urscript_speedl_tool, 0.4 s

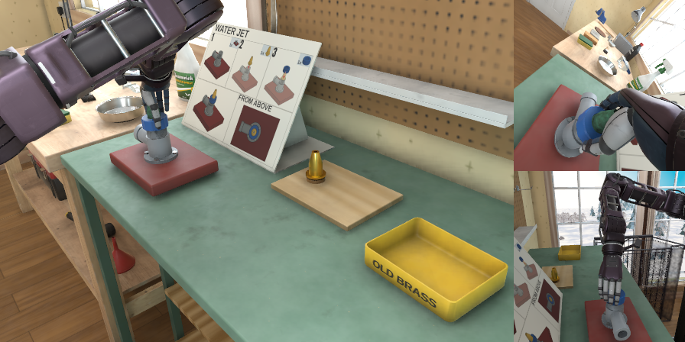R -259 389 1012, 0 100 -1, -38 1 92, 51, tips 12 8 105, 17 72 105, 2 72 106, -11 65 102, -23 67 92. Base. Camera 515, -3 47 88, 100 7 0

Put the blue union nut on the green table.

speedl(in_tool([-0.002, 0.000, -0.001, 0.01, -0.01, -1.63]), a=5)
rq_move(140)
set_thumb([-0.001, -0.008, 0.003])
set_index([0.001, 0.004, 0.000])
set_middle([0.000, 0.000, 0.000])
set_ring([-0.002, -0.003, 0.001])
set_little([0.000, 0.000, 0.000])
set_base([0.000, 0.000, 0.000])
